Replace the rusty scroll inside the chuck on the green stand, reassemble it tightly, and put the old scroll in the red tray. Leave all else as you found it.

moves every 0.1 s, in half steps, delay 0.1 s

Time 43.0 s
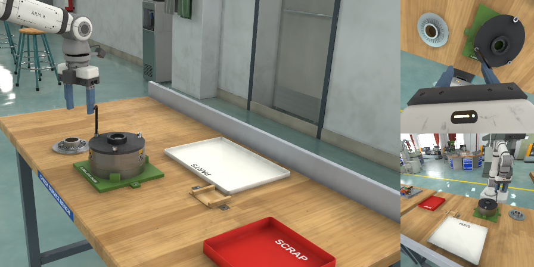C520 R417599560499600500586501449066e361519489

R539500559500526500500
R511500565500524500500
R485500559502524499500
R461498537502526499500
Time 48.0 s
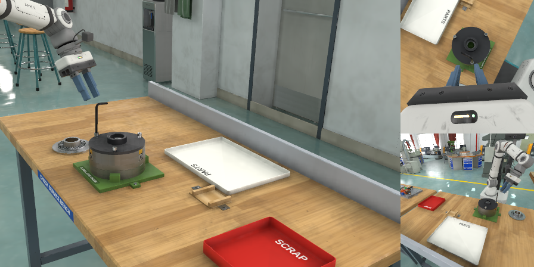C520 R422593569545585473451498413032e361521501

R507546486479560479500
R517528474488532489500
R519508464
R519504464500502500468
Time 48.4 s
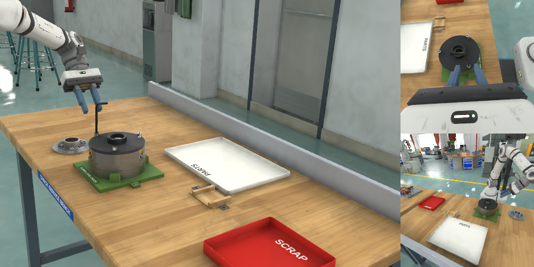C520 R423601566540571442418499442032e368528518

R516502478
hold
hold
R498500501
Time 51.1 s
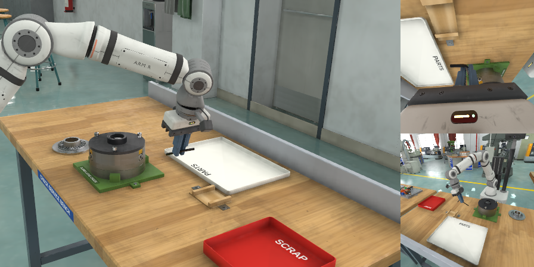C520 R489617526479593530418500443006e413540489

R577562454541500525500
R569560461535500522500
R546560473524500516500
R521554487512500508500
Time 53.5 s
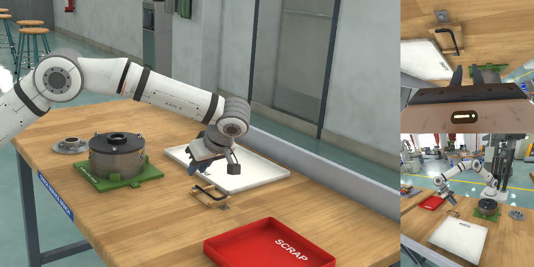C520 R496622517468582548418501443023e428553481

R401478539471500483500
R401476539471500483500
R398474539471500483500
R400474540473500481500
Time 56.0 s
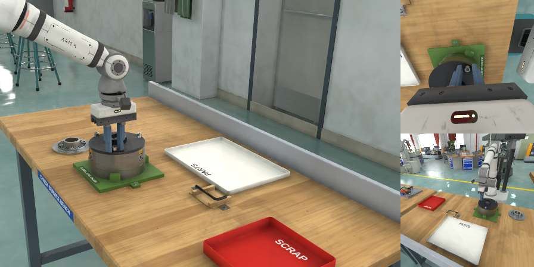C520 R443618537499600500418499443023e372521491

hold
hold
hold
R500500500502476499500
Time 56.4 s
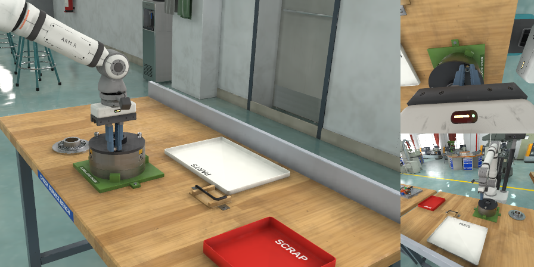C520 R443618537499600500418499443012e372521491

R500500500502430499500
R500500500500396500500
R500500500500386500500
R500500500500384500500
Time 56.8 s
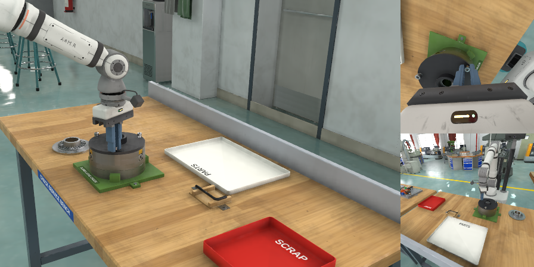C520 R443618537499600500458500409012e372521490

R500500500500384500500
R501500502500384500500
R501500502500384500500
R500500500500384500500
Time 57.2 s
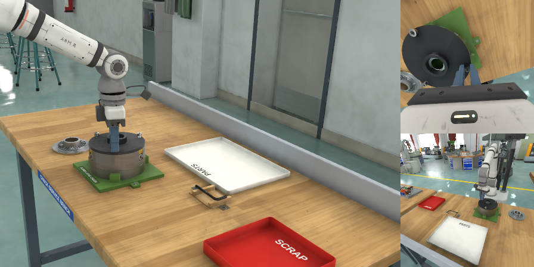C520 R443618537499600500539500408012e372521490

R500500500500384500500
R500498500500410500500
R500496500500454500500
R500494500
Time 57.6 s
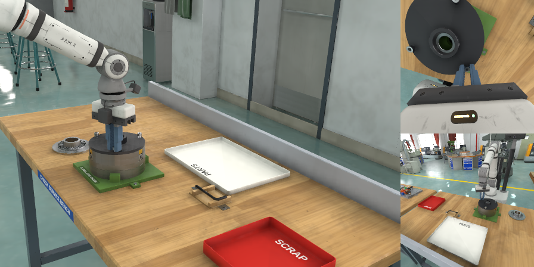C520 R443618536499600500590501455012e372521490

R500496500500498500500
hold
hold
R502482499
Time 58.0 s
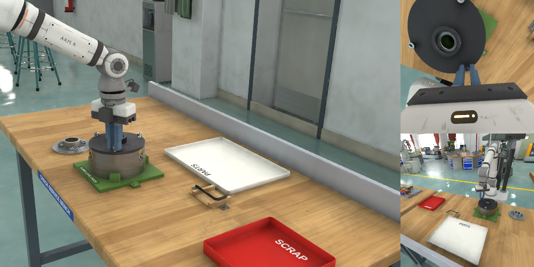C520 R443617537499600500591501458012e372521490

R501466492
R505480461
R509512428
R514552413
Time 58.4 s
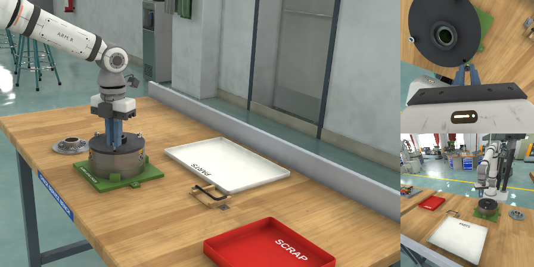C520 R444614531499600500591501458012e370520488

R513578417
R510590430499500498500
R509584444
R505568466
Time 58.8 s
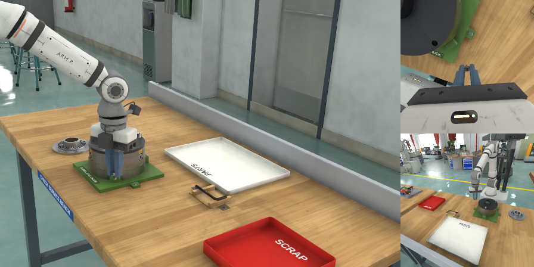C520 R446630515500600500590501457012e373521486

R504554489
R499536498
R500522500
R500510500
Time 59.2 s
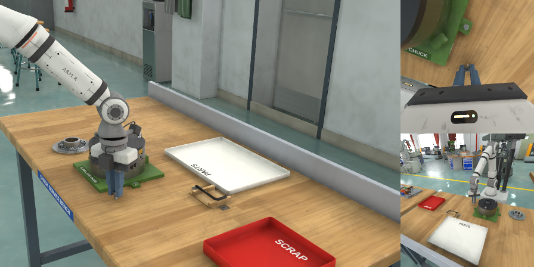C520 R447640512500600500590500457012e379522487

hold
R500508500500500500500
hold
hold
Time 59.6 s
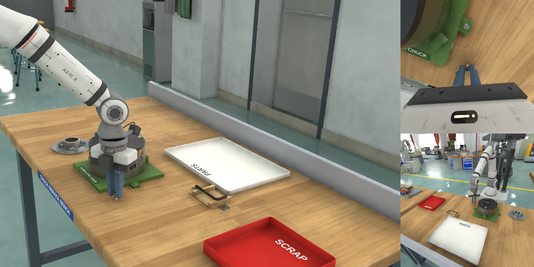C520 R447640512500600500590500457012e379522487

R500508500500500500510
hold
hold
hold
R500494500
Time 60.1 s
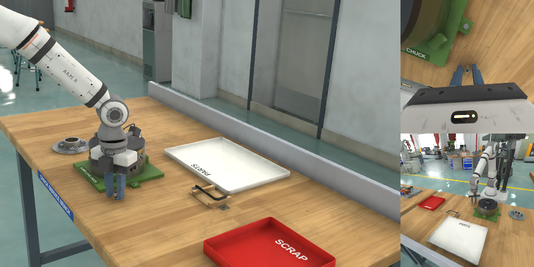C520 R447641512500600500591500457022e380522487

R498476501
R500456506
R503434521500502500500
R509418540500506500500
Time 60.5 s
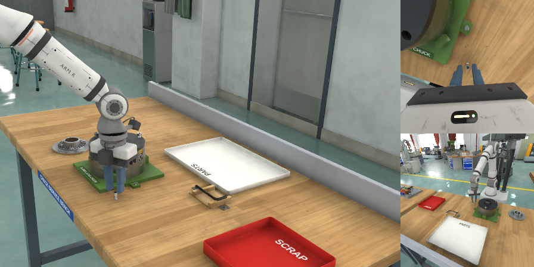C520 R447635513500600500590500457022e377522487

R513412560500510500500
R513414576501512502500
R517428592501512502500
R519448600500514500500
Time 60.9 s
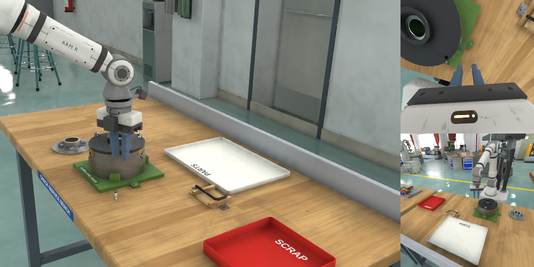C520 R449617527500600501587500451022e373521487

R521474609500516500500
R522492613501516502500
R522504611501516502500
R519506600500514500500
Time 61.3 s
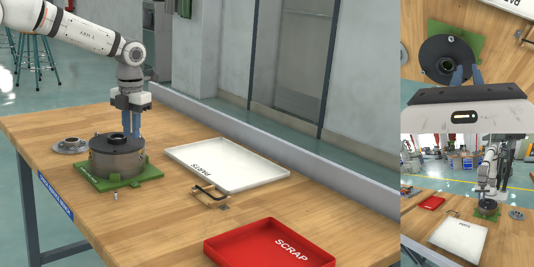C520 R454612550500600500581500442022e380524497

R515504578500512500500
R509502553501508502500
R507500526503504500500
hold
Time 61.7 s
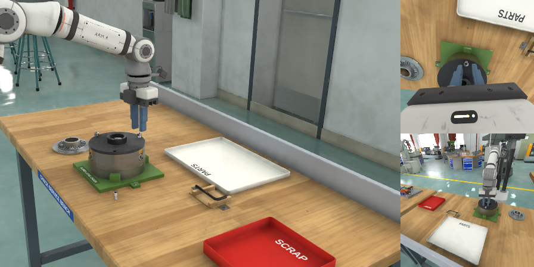C520 R456613564499600500576501436022e387529507

R500500500
hold
R500502500
R500510500
R500520500
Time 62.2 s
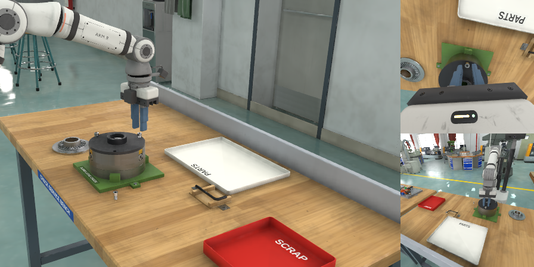C520 R457613565499600500576501435022e388530507

R500526500
R500524500
R500514500
hold
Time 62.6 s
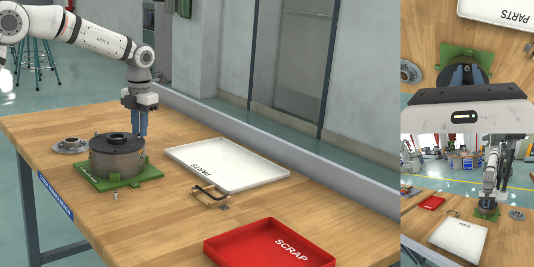C520 R457618565499600500576501436022e389530508

hold
R499500498500500500478
hold
R500500500
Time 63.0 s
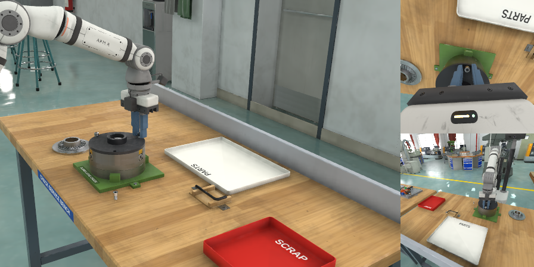C520 R456618565499600500576501436016e389530508

hold
R500500500500492500500
R500500500500454500500
R500500500500412500500
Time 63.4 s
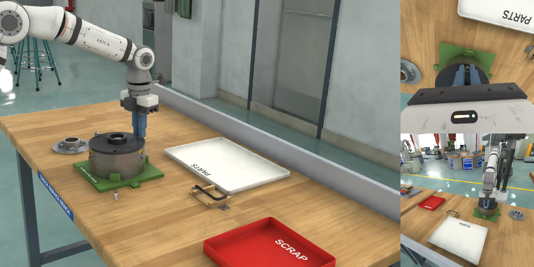C520 R456618565499600500580501440012e389530508

R500500500500390500500
R500500500500384500500
R500500500500384500500
R500500500500384500500
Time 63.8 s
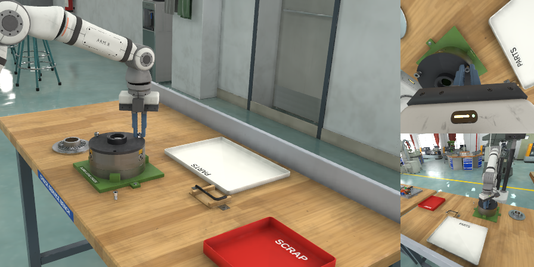C520 R456618565499600500599501514012e389530508

R500500500500384500500
R500500500500384500500
R500500500500384500500
R500500500502390499500
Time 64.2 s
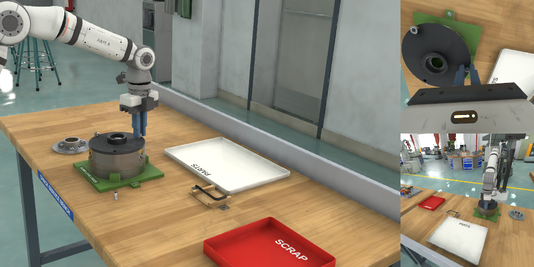C520 R456618565499600500556501583012e389530508

R500496500502430499500
R500494500500474500500
hold
R500498500500500500500
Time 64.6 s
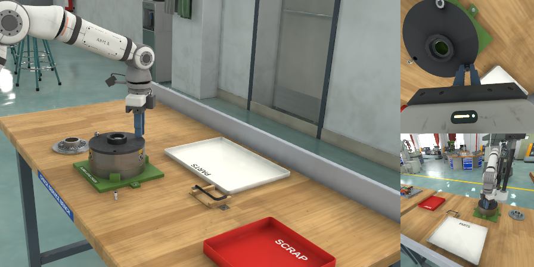C520 R456618565499600500518500598012e389530508

hold
hold
R500482500
R501466507
R509470537
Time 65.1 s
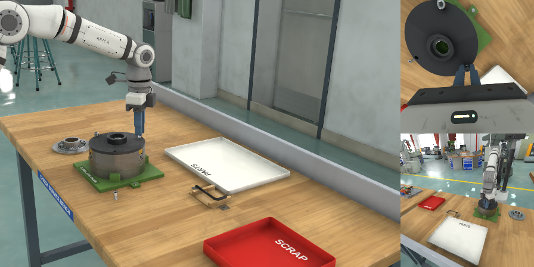C520 R457615565499600500518500598012e389530508

R518492569
R525528590
R525556595
R525570595
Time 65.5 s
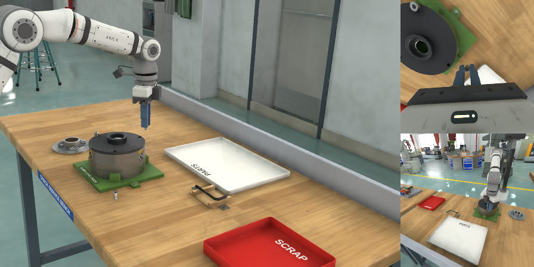C520 R460616579499600500518501598012e393535515

R525574592
R522572577
R516568558
R509558532
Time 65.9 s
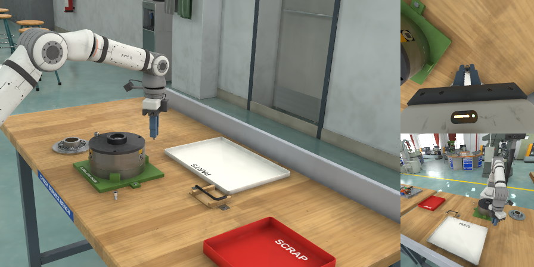C520 R465631597499600499518501598012e402550530

R502546511
R498530501
R499520498
R500512500
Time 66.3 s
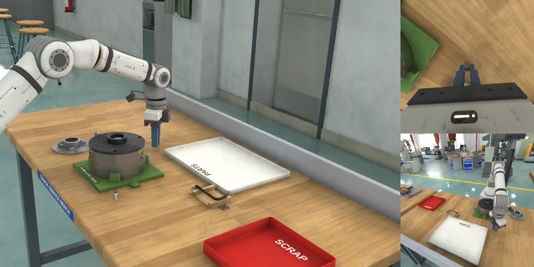C520 R465640600499600500518500598012e405555534

hold
hold
R500508500500500500510
hold
hold
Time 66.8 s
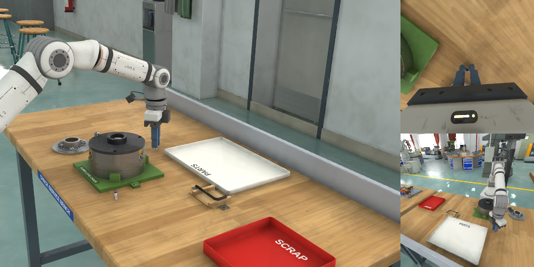C520 R465640600500600500518500598012e405555534

hold
R499484498
R497464497500502500500
R485442486500518500500
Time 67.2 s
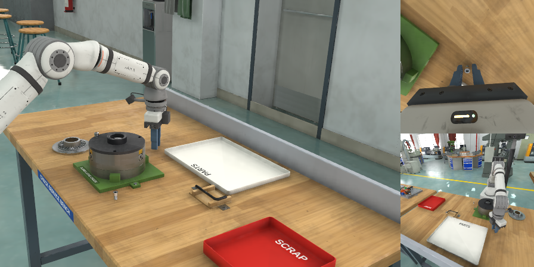C520 R465640600500600500518500598022e405555534

R467426468500546500500
R447420451500574500500
R432422437500592500500
R425430433498600501500
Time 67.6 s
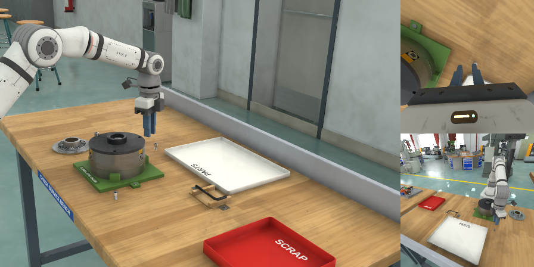C520 R459627594500600500546500589022e398545527

R424436431498604501500
R424450431498604501500
R425470430500604500500
R427488431500602500500
